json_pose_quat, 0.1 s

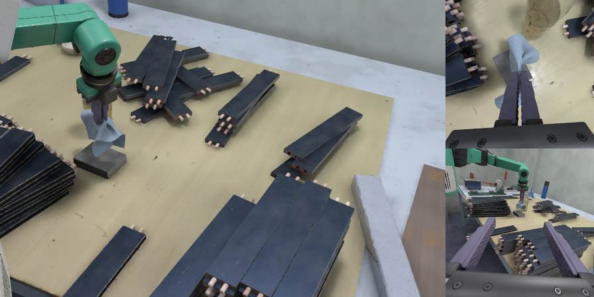R 410 -102 292, -16 98 -7, 99 17 4, 80. L 329 578 142, 2 35 -94, 94 32 14, 3. Camera 183 -310 755, 36 70 -61, 91 -40 8
{"right": {"position": [0.410, -0.102, 0.292], "rotation": [0.510, -0.461, -0.568, -0.453], "gripper": 0.080}, "left": {"position": [0.329, 0.578, 0.142], "rotation": [0.094, -0.562, -0.807, -0.154], "gripper": 0.003}}

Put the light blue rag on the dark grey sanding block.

{"right": {"position": [0.411, -0.102, 0.292], "rotation": [0.510, -0.460, -0.568, -0.453]}, "left": {"position": [0.323, 0.585, 0.101], "rotation": [0.098, -0.518, -0.837, -0.148], "gripper": 0.006}}
